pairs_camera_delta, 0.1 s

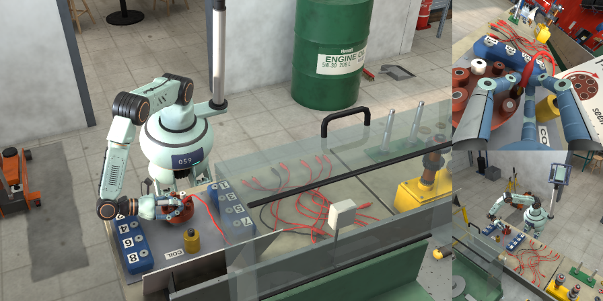R -165 199 1663, 96 2 28, 22 59 -78, 9, tips 0 -21 147, 11 5 143, 0 6 144. Base. Camera 1280, -3 -80 -60

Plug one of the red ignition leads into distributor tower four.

position x=-2 y=+3 z=+0 rotation rx=-0.2 ry=-0.1 rz=+0.1 grip=-9 thumb thumb_x=+0 thumb_y=+15 thumb_z=-6 index index_x=-9 index_y=-4 index_z=-5 middle middle_x=+10 middle_y=-11 middle_z=-9 | base forward=+0 left=+0 turn_left=+0.0
